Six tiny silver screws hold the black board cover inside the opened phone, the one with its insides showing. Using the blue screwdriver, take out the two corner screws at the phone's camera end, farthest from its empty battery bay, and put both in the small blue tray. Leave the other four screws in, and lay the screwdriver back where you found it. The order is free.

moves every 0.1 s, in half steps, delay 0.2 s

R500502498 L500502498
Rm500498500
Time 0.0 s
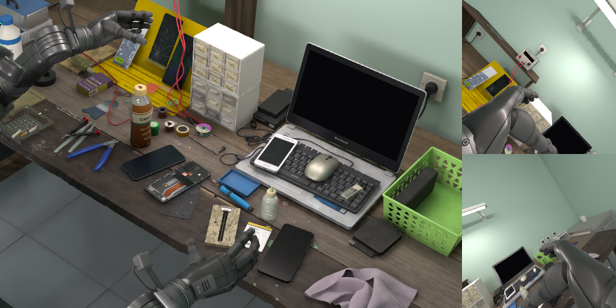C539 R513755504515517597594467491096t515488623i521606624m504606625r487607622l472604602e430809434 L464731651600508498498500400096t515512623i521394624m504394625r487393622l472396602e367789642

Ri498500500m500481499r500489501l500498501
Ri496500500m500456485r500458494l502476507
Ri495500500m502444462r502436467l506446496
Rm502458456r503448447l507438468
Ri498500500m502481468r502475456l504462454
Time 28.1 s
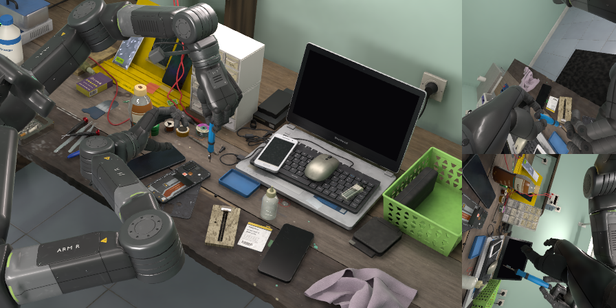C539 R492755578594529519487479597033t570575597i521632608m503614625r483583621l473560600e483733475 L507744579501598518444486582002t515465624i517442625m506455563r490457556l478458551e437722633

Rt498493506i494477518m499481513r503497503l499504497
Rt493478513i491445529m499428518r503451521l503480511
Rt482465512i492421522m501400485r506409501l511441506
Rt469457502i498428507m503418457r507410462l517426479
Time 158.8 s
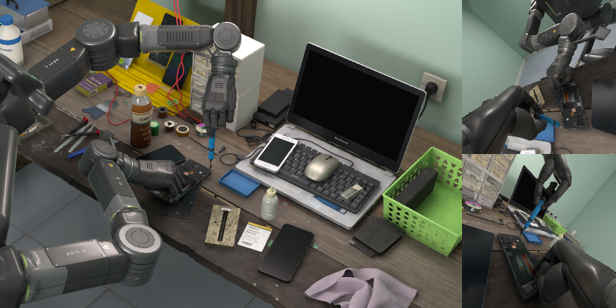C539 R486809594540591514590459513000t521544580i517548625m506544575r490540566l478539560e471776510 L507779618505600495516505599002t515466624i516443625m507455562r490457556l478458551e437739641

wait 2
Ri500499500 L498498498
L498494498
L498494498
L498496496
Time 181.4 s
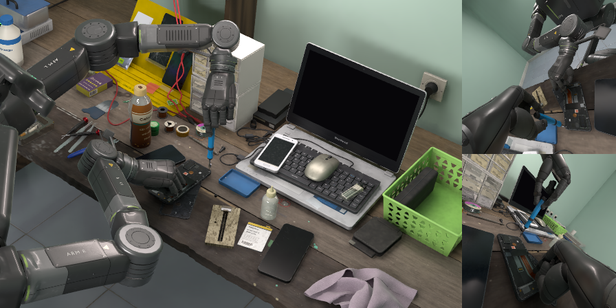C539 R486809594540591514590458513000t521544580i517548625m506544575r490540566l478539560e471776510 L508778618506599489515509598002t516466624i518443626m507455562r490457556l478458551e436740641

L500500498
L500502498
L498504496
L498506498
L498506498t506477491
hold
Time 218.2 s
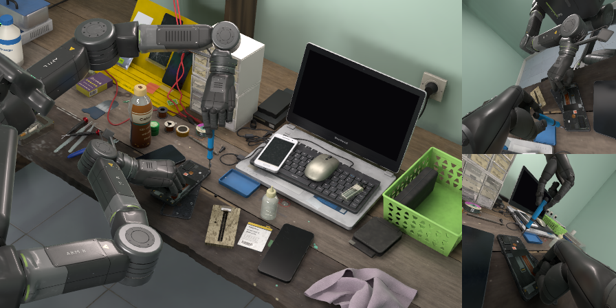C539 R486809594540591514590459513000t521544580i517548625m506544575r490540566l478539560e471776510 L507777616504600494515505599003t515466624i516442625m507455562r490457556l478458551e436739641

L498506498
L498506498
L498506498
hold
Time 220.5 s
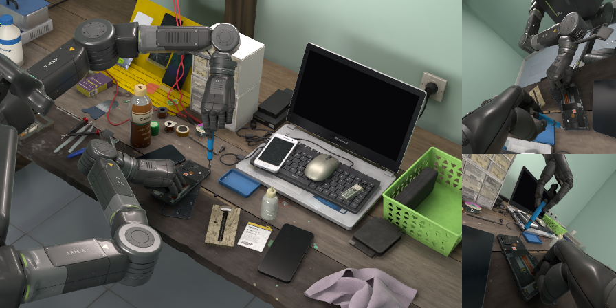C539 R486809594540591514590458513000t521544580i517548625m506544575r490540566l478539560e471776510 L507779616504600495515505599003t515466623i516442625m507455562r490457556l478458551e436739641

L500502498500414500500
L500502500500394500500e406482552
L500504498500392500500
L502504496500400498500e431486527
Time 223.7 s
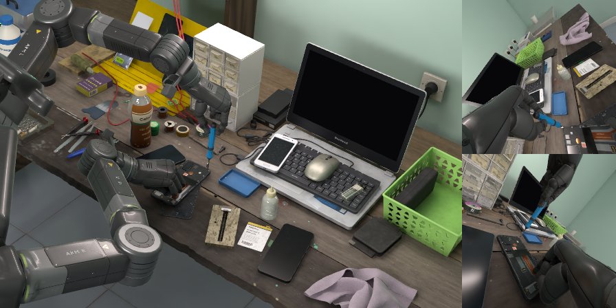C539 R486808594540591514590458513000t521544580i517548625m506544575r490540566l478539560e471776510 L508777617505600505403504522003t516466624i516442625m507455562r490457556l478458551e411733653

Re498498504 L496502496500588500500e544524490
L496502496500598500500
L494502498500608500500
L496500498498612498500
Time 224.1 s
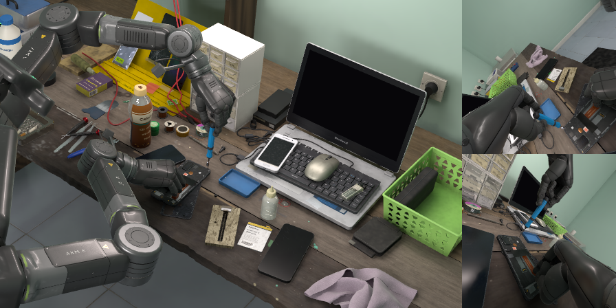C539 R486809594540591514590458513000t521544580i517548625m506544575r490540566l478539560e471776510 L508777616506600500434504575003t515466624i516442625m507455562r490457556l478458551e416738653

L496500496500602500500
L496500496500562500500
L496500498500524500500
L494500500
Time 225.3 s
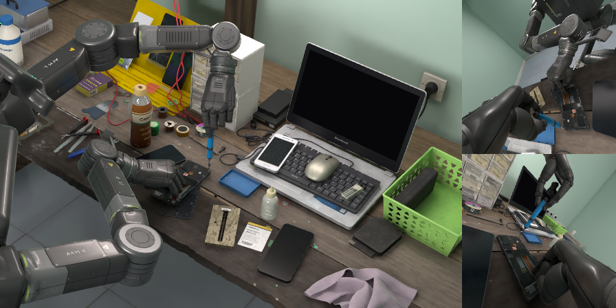C539 R486809594540591514590459513000t521544580i517548625m506544575r490540566l478539560e471776510 L507778617504600494516505599003t515466624i516442625m507455562r490457556l478458551e437740641

hold
L498502498
hold
hold
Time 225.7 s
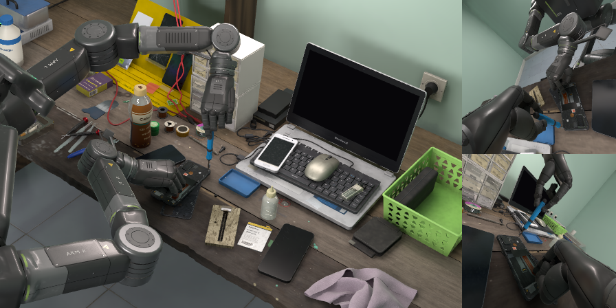C539 R486809594540591514590458513000t521544580i517548625m506544575r490540566l478539560e471776510 L507779617504600494516505599003t515466624i516442625m507455562r490457556l478458551e436740641

L498496498
L498492498
hold
hold
hold
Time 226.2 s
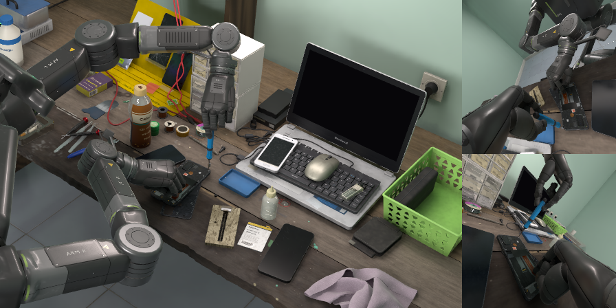C539 R486809594540591514590459513000t521544580i517548625m506544575r490540566l478539560e471776510 L507778617504600494516505599003t515466624i516442625m507455562r490457556l478458551e437740641

L498500494
hold
L498502494
L498504496
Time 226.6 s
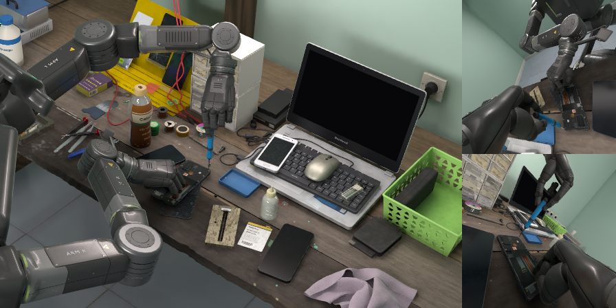C539 R486809594540591514590459513000t521544580i517548625m506544575r490540566l478539560e471776510 L507778616504600494516505599003t515466624i516442625m507455562r490457556l478458551e437740641

L498506498
L498506498
L498504498
hold
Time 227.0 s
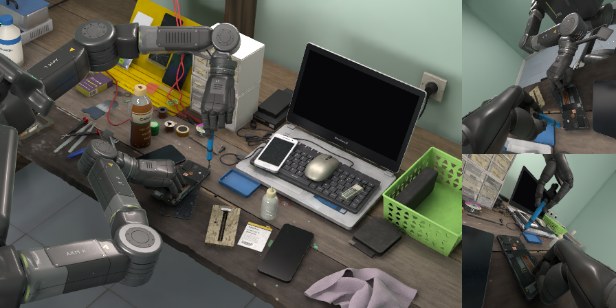C539 R486809594540591514590458513000t521544580i517548625m506544575r490540566l478539560e471776510 L507779616504600494516505599003t515466624i516442625m507455562r490457556l478458551e437740641

hold
L500504498502454500500
L502504498502408500500
Re500496502 L500502500500388498500e400478555
L502504498498388498500
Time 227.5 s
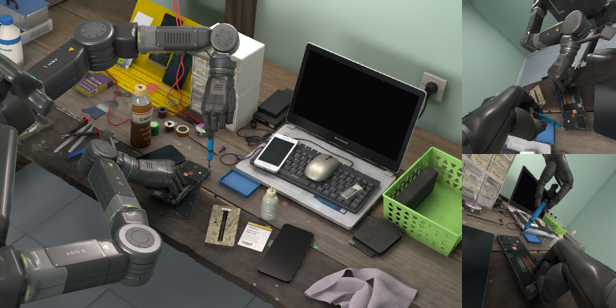C539 R486809594540591514590459512000t521544580i517548625m506544575r490540566l478539560e471776510 L507779616505600496504504600003t515466624i516442625m507455562r490457556l478458551e434740643

L502504498498398498500e429484527
L502502498498410498500
L502502500500414498500
L502504500500418498500e478472499
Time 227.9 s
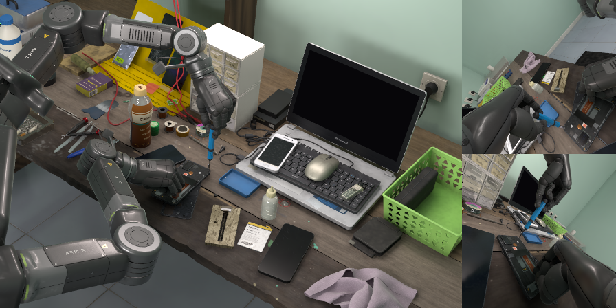C539 R486809594540591514590458512000t521544580i517548625m506544575r490540566l478539560e471776510 L508779617506600500432504574003t515466624i516442625m507455562r490457556l478458551e415736652

L500504498500420498500
L500504498500418500500
L500504500500416500500e523460477
L500504502502414500500
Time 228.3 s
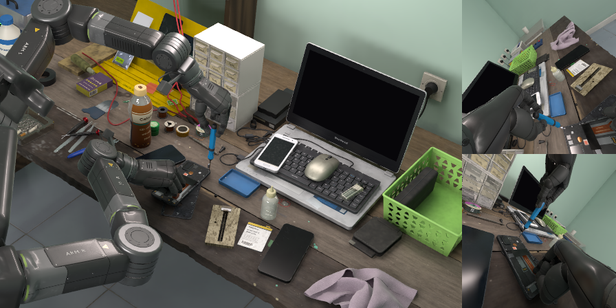C539 R486809594540591514590458513000t521544580i517548625m506544575r490540566l478539560e472776510 L508779617506600504403505522003t515466624i516442625m507455562r490457556l478458551e410730652

L498504502502404500500
L498504502502392500500
L498502502502386500500e583462430
L496504502502386500500e587498440
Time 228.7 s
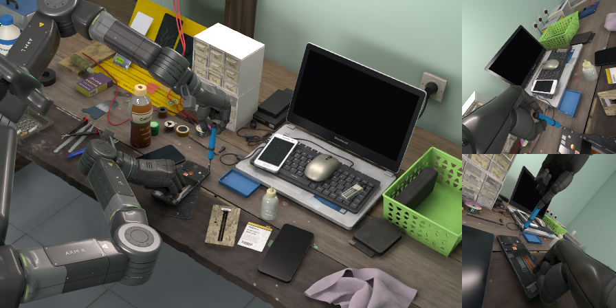C539 R486809594540591514590458513000t521544580i517548625m506544575r490540566l478539560e471775510 L508779618503600506409505459003t515466624i516442625m507455562r490457556l478458551e417720646

L494504502500386500500e587512440
L494502500500392502500e580526446
L494496496500428502500e554526465
L496492496502476502500
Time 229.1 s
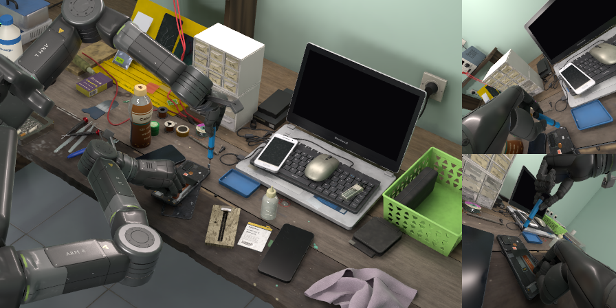C539 R486809594540591514590459513000t521544580i517548625m506544575r490540566l478539560e471776510 L508779619498600506468505405003t515466624i516442625m507455562r490457556l478458551e434717633

L498492498502534500500
L500496496500582500500
L500498494500608500500e429512567
L502500492500612500500
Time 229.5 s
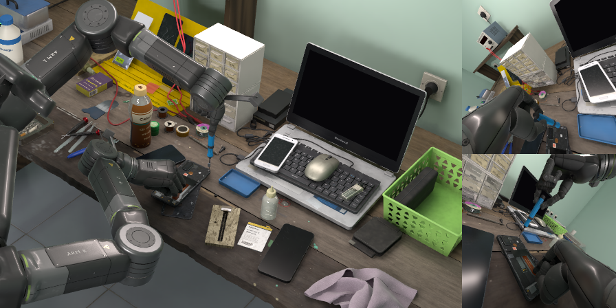C539 R486809594540591514590459513000t521544580i517548625m506544575r490540566l478539560e471776510 L508777619496600506488505401003t515466624i516442625m507455562r490457556l478458551e439720630

L502500492500614500500
L500500492500612500500
L498500494500606498500
L498500494498600498500
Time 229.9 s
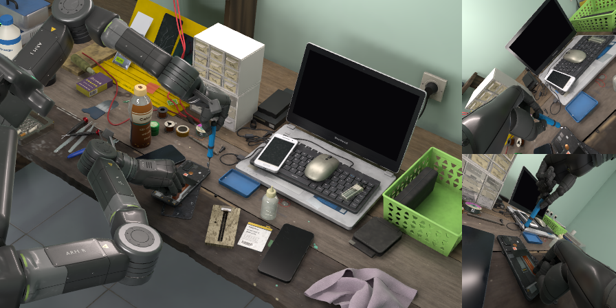C539 R486809594540591514590458513000t521544580i517548625m506544575r490540566l478539560e471776510 L508777618500600507421504439003t515466624i516442625m507455562r490457556l478458551e423723644

L500498494498592498500
L500498496498586498500
L498498496498584498500
L496500496500584500500e516530503
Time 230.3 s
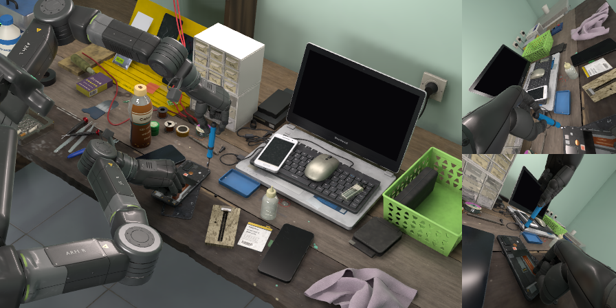C539 R486809594540591514590458513000t521544580i517548625m506544575r490540566l478539560e471776510 L508777617505600505400504508003t515466624i516442625m507455562r490457556l478458551e412731652

L496500496500586500500
L496502496498590500500
L496500496498598500500
L494500496500608500500
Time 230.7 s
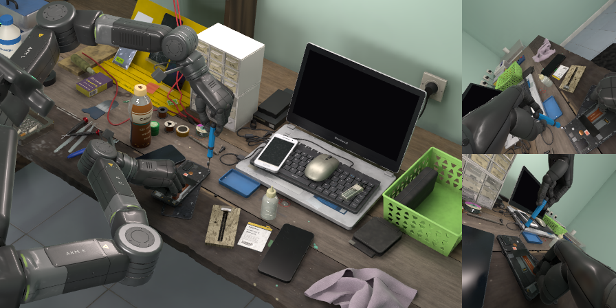C539 R486809594540591514590459513000t521544580i517548625m506544575r490540566l478539560e472776510 L508777617506600502424504565003t515466624i516442625m507455562r490457556l478458551e414737653

L494500496500614498500
L496500496500600500500
L496500498500558500500
L496502498502520502500
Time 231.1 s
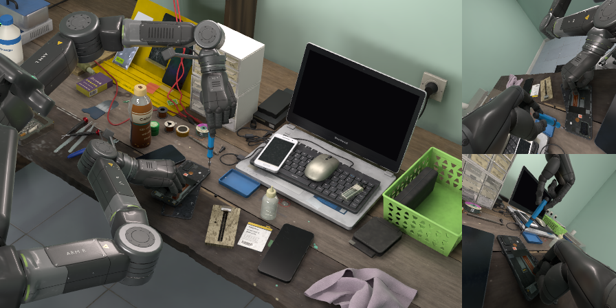C539 R486809594540591514590459513000t521544580i517548625m506544575r490540566l478539560e472776510 L507777616506600496490505599003t515466624i516442625m507455562r490457556l478458551e429739646

hold
hold
hold
Lt503487497i503515495
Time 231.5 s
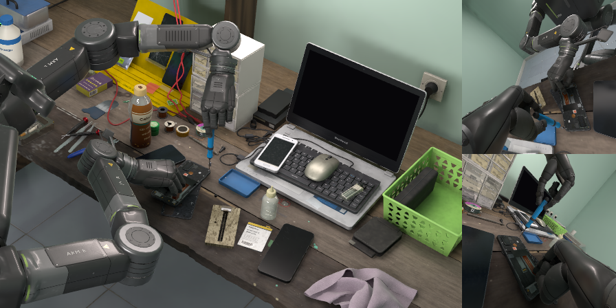C539 R486808594540591514590458513000t521544580i517548625m506544575r490540566l478539560e471776510 L507777616504600494516505599003t515466624i516442625m507455562r490457556l478458551e437739641

hold
hold
hold
L502502502
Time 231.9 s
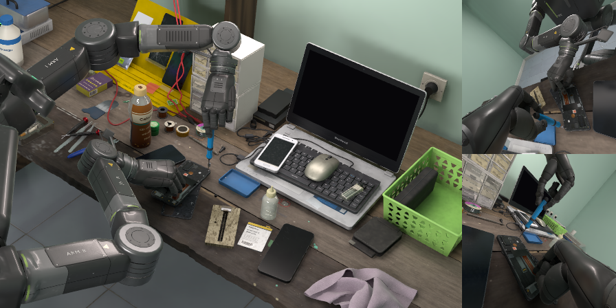C539 R486809594540591514590459513000t521544580i517548625m506544575r490540566l478539560e472776510 L507777616504600495516505599003t516467624i517442626m507455562r490457556l478458551e437739641

L504504504
L502504502
hold
hold
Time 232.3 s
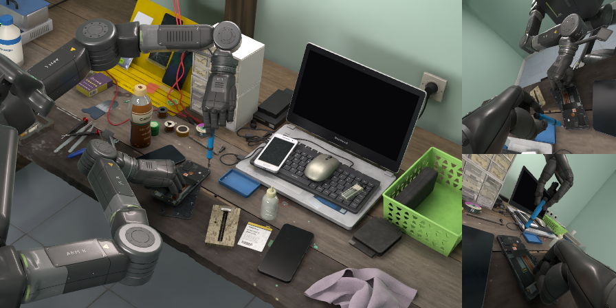C539 R486809594540591514590458513000t521544580i517548625m506544575r490540566l478539560e472776510 L507778617504600495516505599003t516467625i517442626m507455562r490457556l478458551e437739640

hold
hold
hold
L498498498
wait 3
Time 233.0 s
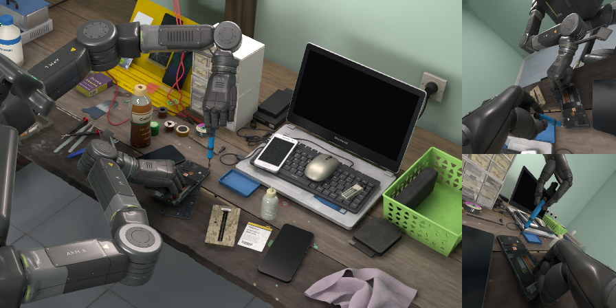C539 R486809594540591514590459513000t521544580i517548625m506544575r490540566l478539560e472776510 L508778617504600495516505599003t516467624i517442626m507455562r490457556l478458551e438739640

hold
L496502496
hold
L498504498
L498506498
L498506498
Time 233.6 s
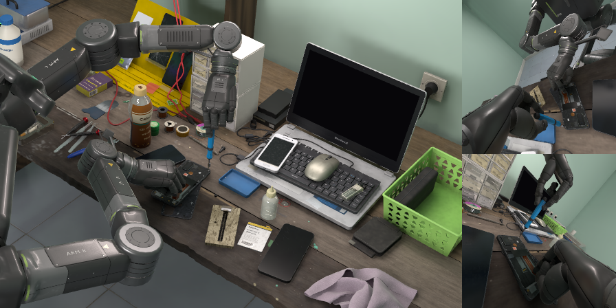C539 R486809594540591514590459513000t521544580i517548625m506544575r490540566l478539560e472776510 L507778617504600495516505599003t516467624i517442626m507455562r490457556l478458551e437739640

L498504498t502486495i501514495
hold
hold
hold
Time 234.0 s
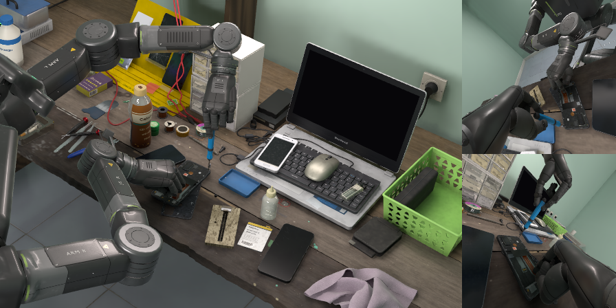C539 R486809594540591514590458513000t521544580i517548625m506544575r490540566l478539560e472776510 L507778617504600495516505599003t516467624i516442626m507455562r490457556l478458551e437739640

L498504500500454500500
L498504500500408500500
L496502502500388498500
L498502498500390498500
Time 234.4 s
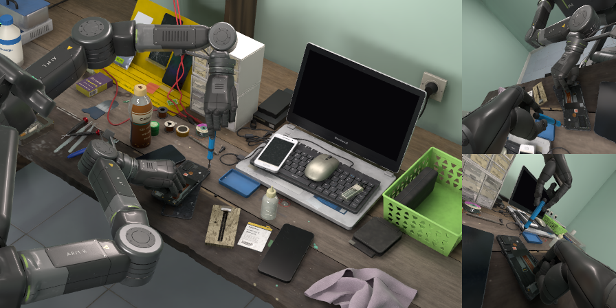C539 R487809594540591514590459512000t521544580i517548625m506544575r490540566l478539560e471776510 L508779617505600496493504600003t516466624i516442626m507455562r490457556l478458551e434739643

L498502498498398498500
L498502498498410498500
L498502498500416498500
L498504496500418498500
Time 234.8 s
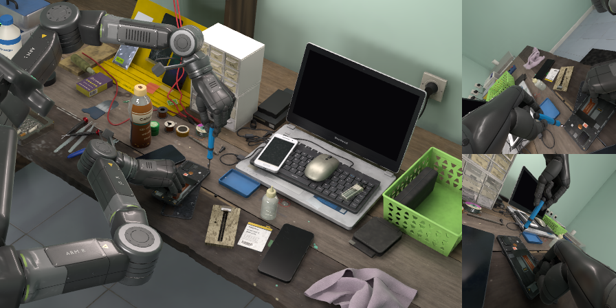C539 R486809594540591514590458512000t521544580i517548625m506544575r490540566l478539560e472776510 L508778618507600501427505568003t516466624i516442626m507455562r490457556l478458551e415736653

L498504498500420500500
L498502498500418500500e507466486
L498504498500416500500
L498504498500412500500
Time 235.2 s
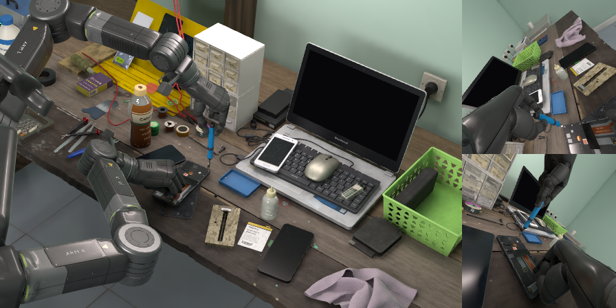C539 R486809594540591514590458513000t521544580i517548625m506544575r490540566l478539560e472776510 L508778618506600504401505514003t516466624i516442626m507455562r490457556l478458551e409729652

L496504498500404502500
L496504498500394502500e571452443
L498504500500388500500
L498502498502386500500e591494438
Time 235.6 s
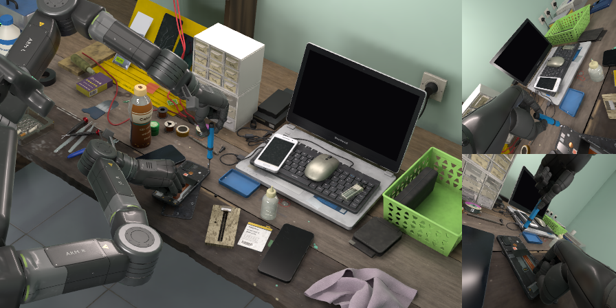C539 R486809594540591514590458513000t521544580i517548625m506544575r490540566l478539560e472776510 L507778618502600506413505450003t516466624i516442626m507455562r490457556l478458551e416720646

L496504496500386502500e593512438
L496504496500390504500e585518438
L494496494500428504500t500487496e554518461
L496492494500476502500
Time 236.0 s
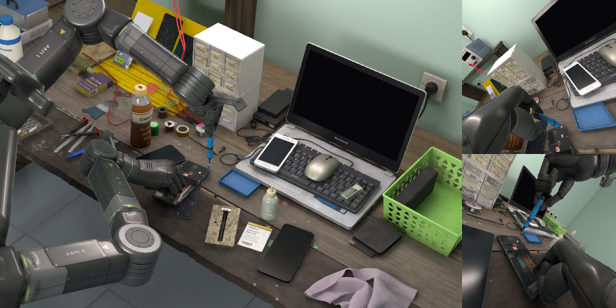C539 R486809594540591514590459513000t521544580i517548625m506544575r490540566l478539560e471776510 L507778619498600505478505403003t516466624i516442626m507455562r490457556l478458551e433717634

L496492498500534500500
L498496498500584502500
L498498498500606502500
L500500496500612500500e421528572
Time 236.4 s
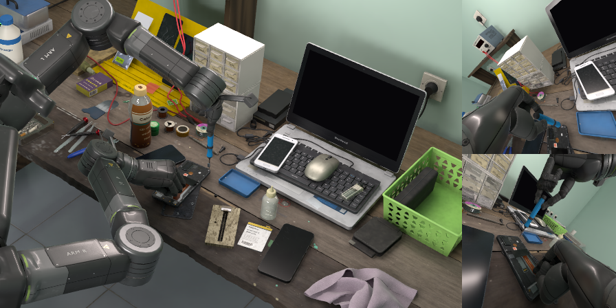C539 R486809594540591514590459513000t521544580i517548625m506544575r490540566l478539560e471776510 L507777619497600506480505402003t516466624i516442626m507455562r490457556l478458551e438719631

L500502496500614500500
L500502496500612500500
L500500496500606498500
L500498496500596498500
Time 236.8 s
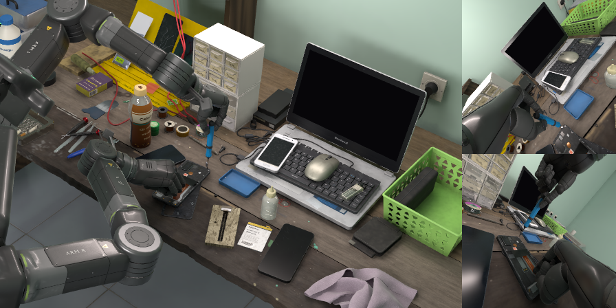C539 R486809594540591514590458513000t521544580i517548625m506544575r490540566l478539560e471776510 L507777619501600507415504448003t515466624i516442626m507455562r490457556l478458551e422723645

L500498498500590498500
L500500498498586498500
L500500498498584500500
L500500498498584500500
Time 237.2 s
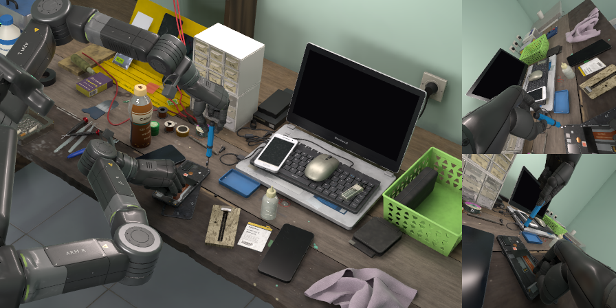C539 R486809594540591514590458513000t521544580i517548625m506544575r490540566l478539560e471776510 L507777618505600505401504515003t515466624i516442626m507455562r490457556l478458551e410731653

L500500496498586498500e534526496
L500500496500588498500
L498500496500598500500
L498500496500608500500
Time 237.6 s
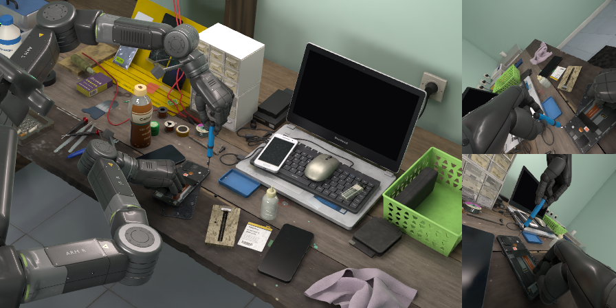C539 R486809594540591514590459513000t521544580i517548625m506544575r490540566l478539560e471776510 L508777618507600500428505570003t515466624i516442626m507455562r490457556l478458551e413736653

L498500496500612500500
L498500496500602500500
L498500494500562500500
hold
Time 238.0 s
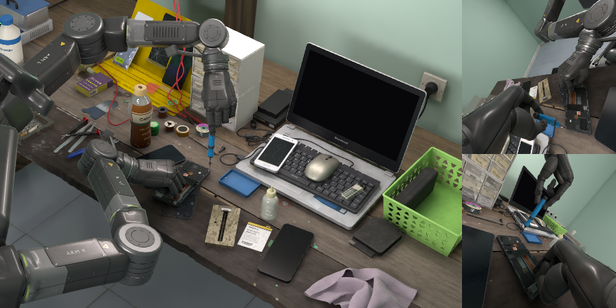C539 R486809594540591514590459513000t521544580i517548625m506544575r490540566l478539560e472776510 L508777617506600495497505600003t515466624i516442626m507455562r490457556l478458551e429738646

L494500500502504502500
L496502500
L500502498502500500500
hold
